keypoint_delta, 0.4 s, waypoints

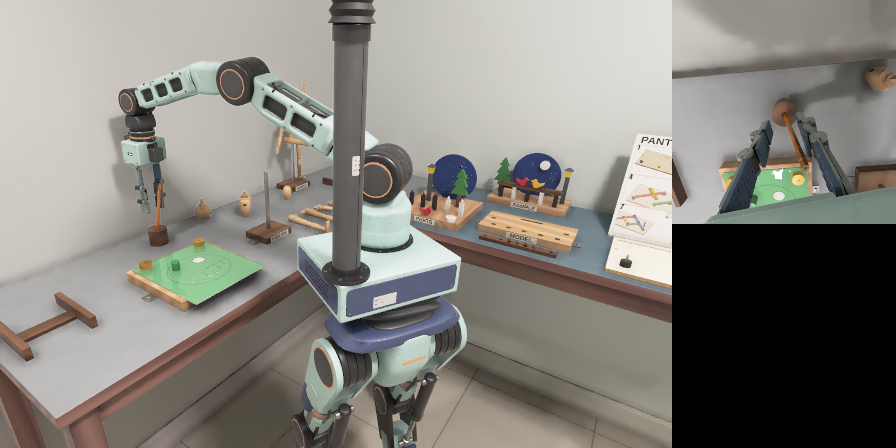R -514 433 1137, -3 100 1, 43 0 90, 40. Base. Camera 1438, 0 40 92, 100 -1 0

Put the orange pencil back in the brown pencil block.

R517396493485499462519500535
